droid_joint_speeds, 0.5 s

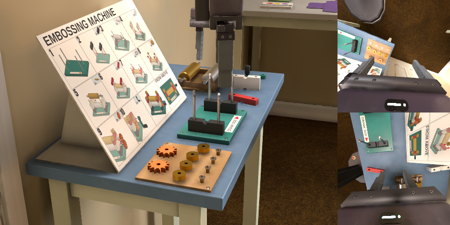R joints 113 26 -123 111 -52 9 -79, 443 -55 119, 6 17 -98, 95 -30 0, 52. L joints -19 125 13 105 -71 29 120, 433 420 242, 0 0 -100, 0 100 0, 110. Torso joints 728. Base. Camera 470 1179 484, 6 -92 -39, -100 -6 -2

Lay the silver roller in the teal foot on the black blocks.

[-0.03, 0.34, -0.15, 0.03, -0.28, -0.06, -0.39, 0.53, 0.00, 0.00, 0.00, 0.00, 0.00, 0.00, 0.00, 0.00, 0.000, 0.000, 0.000, 0.000]
